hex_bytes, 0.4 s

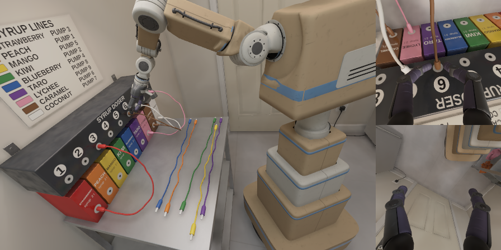R 696 324 954, 0 100 0, -97 0 -25, 126, tips 0 -74 146, 0 74 147. L -343 358 710, -57 82 2, -28 -17 -94, 23, tips 0 18 145, 0 -22 146. Base. Camera 609, -13 57 81, 98 22 0

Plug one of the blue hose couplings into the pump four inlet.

8007F78038008008000008008008008008008009FD8964DB735933610AB2800800800800826808800800800
